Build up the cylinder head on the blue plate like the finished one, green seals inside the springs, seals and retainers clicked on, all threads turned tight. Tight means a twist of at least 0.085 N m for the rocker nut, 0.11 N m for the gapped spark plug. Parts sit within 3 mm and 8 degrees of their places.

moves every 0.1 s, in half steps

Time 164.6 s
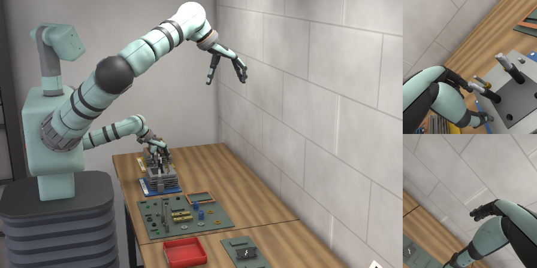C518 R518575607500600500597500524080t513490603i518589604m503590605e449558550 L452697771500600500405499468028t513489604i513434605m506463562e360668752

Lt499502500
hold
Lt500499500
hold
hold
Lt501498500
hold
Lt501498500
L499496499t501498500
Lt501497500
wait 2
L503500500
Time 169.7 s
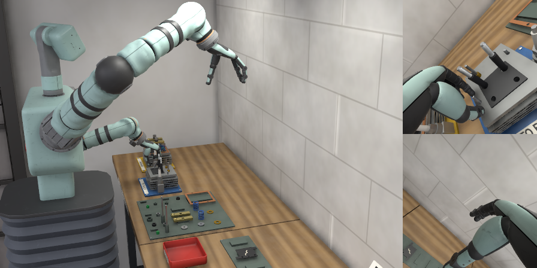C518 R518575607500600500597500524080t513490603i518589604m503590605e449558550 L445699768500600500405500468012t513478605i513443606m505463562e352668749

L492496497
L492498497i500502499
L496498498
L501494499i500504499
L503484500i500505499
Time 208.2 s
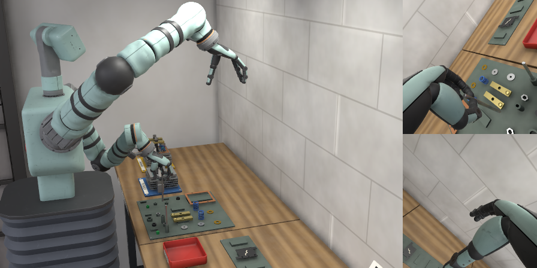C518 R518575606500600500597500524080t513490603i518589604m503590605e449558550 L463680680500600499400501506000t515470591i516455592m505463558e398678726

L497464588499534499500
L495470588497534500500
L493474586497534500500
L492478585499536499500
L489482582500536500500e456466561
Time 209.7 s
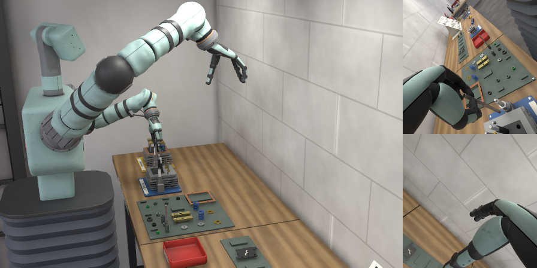C518 R518575607500600500597500524080t513490603i518589604m503590605e449558550 L451670748502600494453506588000t515470591i516455592m505463558e374651769

L468506571500534497500
L470510561501532499500
L477516546501522501500
L485518528501514501500
L491510511
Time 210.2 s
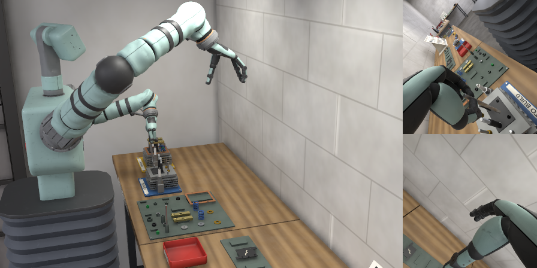C518 R518575607500600500597500524080t513490603i518589604m503590605e449558550 L445674762502600493474507596000t515470591i516455592m505463558e372646772

hold
hold
hold
Lt499498498m500500499
hold
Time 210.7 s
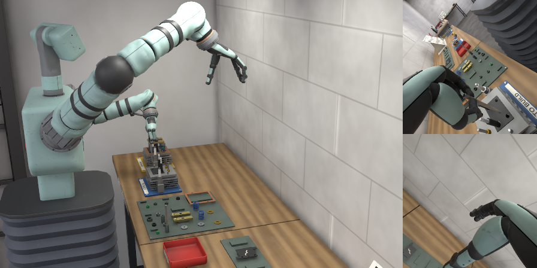C518 R518575607500600500597500524080t513490603i518589604m503590605e449558550 L445674762501600494474507596000t514470590i516455592m505463557e372646772

L499496496
hold
hold
hold
L499492499497500500500
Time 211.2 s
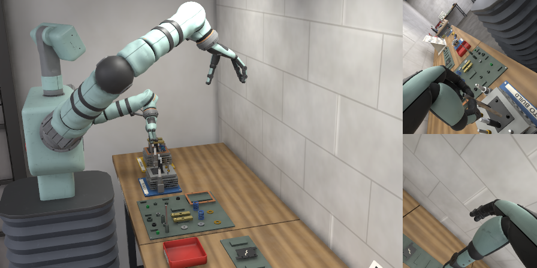C518 R518575607500600500597500524080t513490603i518589604m503590605e449558550 L445674761501600493474507596000t514470590i516455592m505463557e372646772

L500488497496500501500
L500486497496500504500
L499488499496502504500t501498500
L497492497
hold
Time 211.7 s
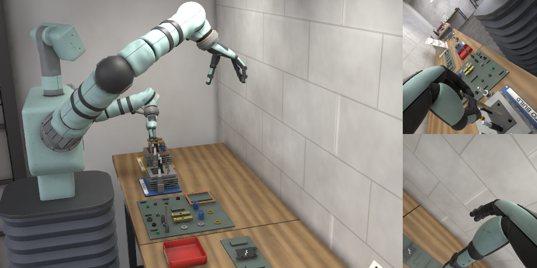C518 R518575607500600500597500524080t513490603i518589604m503590605e449558550 L445672761499599490474509596000t514470590i516455592m505463557e374644773

hold
hold
L497510500
L499522499503498500500e503522489
L499528499504500499500
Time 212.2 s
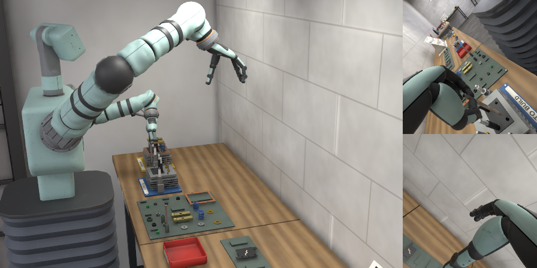C518 R518575607500600500597500524080t513490603i518589604m503590605e449558550 L445675761499600491474508596000t514470591i516455592m505463557e374646772

L499530499504500499500
L499528499
L499524499
L497514497
hold
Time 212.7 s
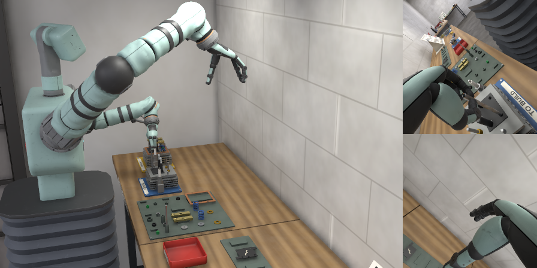C518 R518575607500600500597500524080t513490603i518589604m503590605e449558550 L445682761499600492474507596000t514470591i516455592m505463557e373651769

hold
hold
L499496501
L499498501501500501500
L499500499
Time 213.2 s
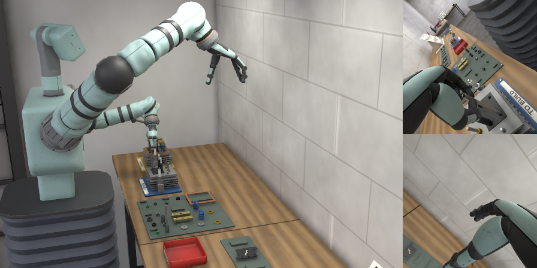C518 R518575607500600500597500524080t513490603i518589604m503590605e449558550 L445682761499600493474506596000t514470591i516455592m505463557e374650769

L500502497
L500504497
L499504499
hold
hold
hold
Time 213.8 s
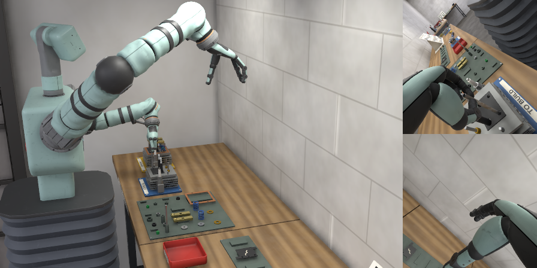C518 R518575607500600500597500524080t513490603i518589604m503590605e449558550 L445684761499600493474506596000t514470591i516455592m505463557e374651769

L497514497
L497532497
L499544499
L499546499e508530476
L499544499
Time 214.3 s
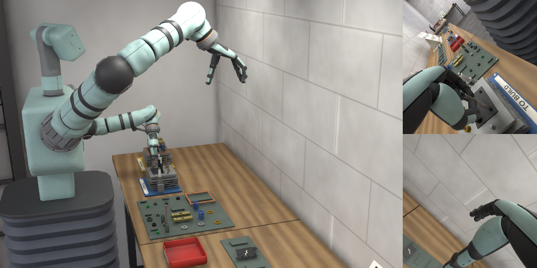C518 R518575607500600500597500524080t513490603i518589604m503590605e449558550 L445693761499600493474507596000t514470591i516455592m505463557e375656765

L499536499
L499520499
hold
hold
hold
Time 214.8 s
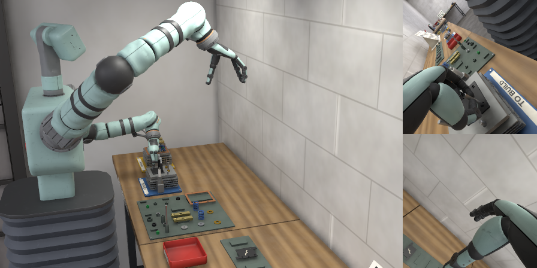C518 R518575607500600500597500524080t513490603i518589604m503590605e449558550 L445698761499600493474506596000t514470591i516455592m505463557e375659763

Lt500499500
Lt501500500i500501500
Lt500501500i500499500
Lt500502500i500498500
Lt500503500i500497500
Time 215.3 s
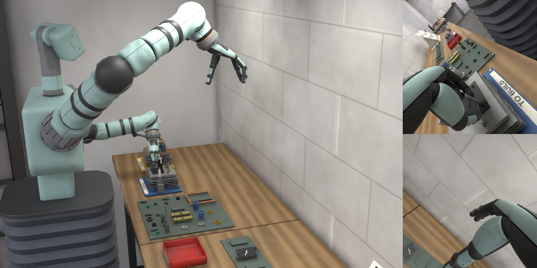C518 R518575607500600500597500524080t513490603i518589604m503590605e449558550 L445698761499600493474506596001t514472591i516454592m505463557e375659763

Lt500503500i500497500
Lt500505500i499492500m500500502
Lt500503500m500500504
Lm500500504
Lm500500503
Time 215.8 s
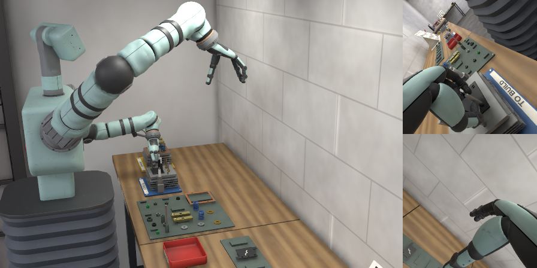C518 R518575607500600500597500524080t513490603i518589604m503590605e449558550 L445698761499600493474506596009t514476591i515445592m505464561e375659763

L499486499
L499466499m500500501
L497452500
L496448498
L497460497
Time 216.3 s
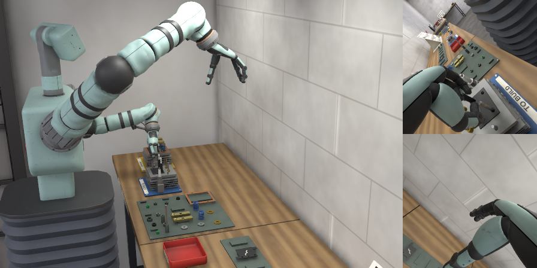C518 R518575607500600500597500524080t513490603i518589604m503590605e449558550 L445689761499600493474506596009t514476591i515445592m505464562e374655766

L499480499
hold
hold
L502494482t500501500i499499500
L507492461e502514490
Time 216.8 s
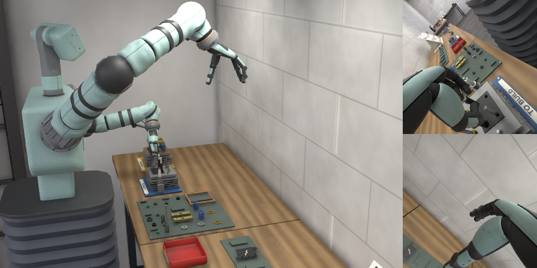C518 R518575607500600500597500524080t513490603i518589604m503590605e449558550 L446687759499600493474506596010t514477591i514445592m505464562e374653767

L510492435e506522483
L514494416501500499500e509526480
L517496401e513528476
L519498394501500499500e521530472
L519498394e526530470
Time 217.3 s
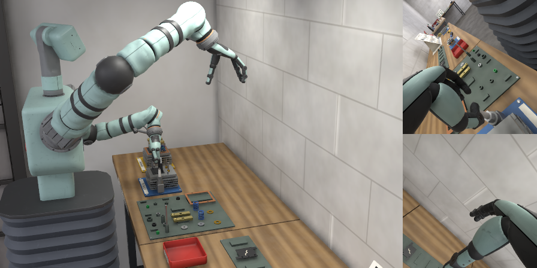C518 R518575607500600500597500524080t513490603i518589604m503590605e449558550 L451687734499600495474504596011t514477591i514444592m505464562e377660761

L519500394500500500500e532530467
L520500396e536528463
L520500396501500499500e539528460
L517502396e541528456
L517502396e544526453
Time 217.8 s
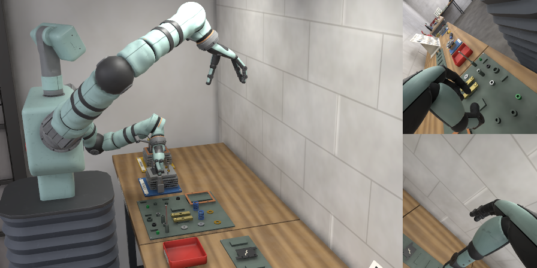C518 R518575607500600500597500524080t513490603i518589604m503590605e449558550 L457688705499600497474503596011t514477591i514444592m505464562e387668751

L519500394501500499500e545524449
L519502394e547522442
L519504397e544520439
L519504397501500499500e544516436
L517504396e543512432
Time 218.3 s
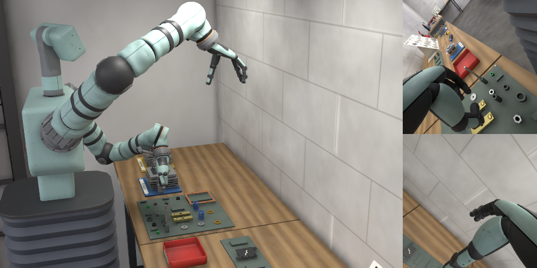C518 R518575607500600500597500524080t513490603i518589604m503590605e449558550 L462689676500600499474501597011t514477591i514444592m505464562e400674735

L517504399e540510429
L517504404501500499500e543498443
L515506411e550482469
L512508434e544478489
L507508458e530484497
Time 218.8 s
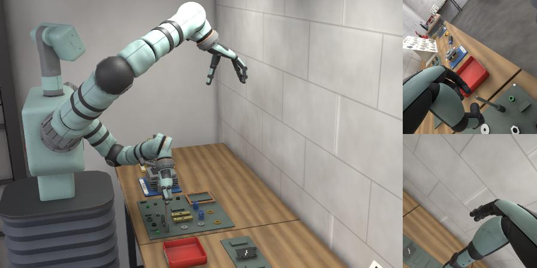C518 R518575606500600500597500524080t513490603i518589604m503590605e449558550 L467692652500600500474500597011t514477591i514444592m505464562e413672723

L502504482e516490499
hold
L497498503
hold
hold
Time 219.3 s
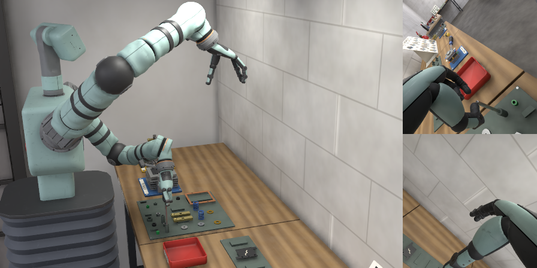C518 R518575607500600500597500524080t513490603i518589604m503590605e449558550 L467692651500600500474500597011t514477591i514444592m505464562e415670723

hold
L498498504
hold
hold
L497498503
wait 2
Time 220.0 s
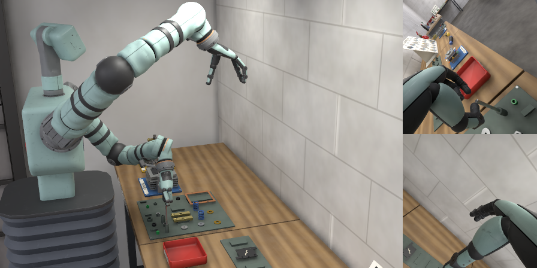C518 R518575607500600500597500524080t513490603i518589604m503590605e449558550 L467692651500600500474500597011t514477591i514444592m505464562e415671723

L497510503
L496524501
L496528501
L497526500
L499516501
